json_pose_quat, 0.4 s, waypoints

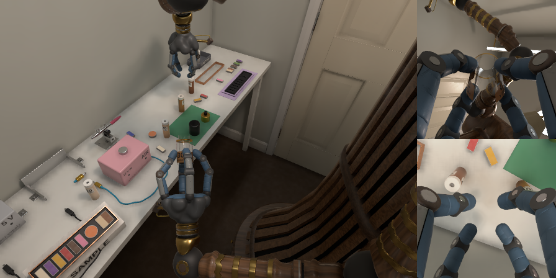R 608 -496 940, 1 0 -100, 65 76 0, 47, tips 0 -33 179, 34 0 179, 0 33 179, -34 0 179. L 501 49 1008, 17 -80 57, 95 30 14, 38, tips 0 28 177, 29 0 178, -1 -29 178, -28 0 178. Base. Camera 395 495 1548, 6 -69 -72, -99 -12 3
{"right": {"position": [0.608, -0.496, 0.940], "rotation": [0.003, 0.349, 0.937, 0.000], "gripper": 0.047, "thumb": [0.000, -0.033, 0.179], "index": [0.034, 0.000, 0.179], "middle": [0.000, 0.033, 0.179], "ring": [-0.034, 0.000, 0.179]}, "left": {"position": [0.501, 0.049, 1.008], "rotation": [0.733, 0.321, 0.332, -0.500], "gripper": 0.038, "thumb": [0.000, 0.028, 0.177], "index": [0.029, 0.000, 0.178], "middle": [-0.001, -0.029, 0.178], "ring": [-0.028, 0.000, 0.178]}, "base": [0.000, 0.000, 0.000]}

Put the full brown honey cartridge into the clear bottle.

{"right": {"position": [0.610, -0.412, 0.931], "rotation": [0.000, 0.294, 0.956, -0.002], "thumb": [0.000, -0.034, 0.178], "ring": [-0.034, 0.000, 0.178]}, "left": {"position": [0.501, 0.050, 1.009], "gripper": 0.023, "thumb": [-0.004, 0.002, 0.163], "index": [-0.010, 0.000, 0.151], "middle": [0.001, 0.012, 0.150], "ring": [0.010, -0.002, 0.154]}}
